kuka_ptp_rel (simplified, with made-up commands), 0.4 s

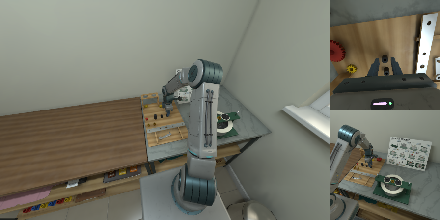R joints 23 41 26 102 -25 43 108, 577 -38 45, 0 0 -100, -100 4 0, 33. Torso joints 534. Base. Head -14 46. Camera 1 130 697, 68 -17 -72, -25 -97 0

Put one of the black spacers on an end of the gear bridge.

PTP_REL {A1 -0.70, A2 1.27, A3 -0.96, A4 0.13, A5 -0.59, A6 -1.53, A7 0.33}
GRIP(11.0)
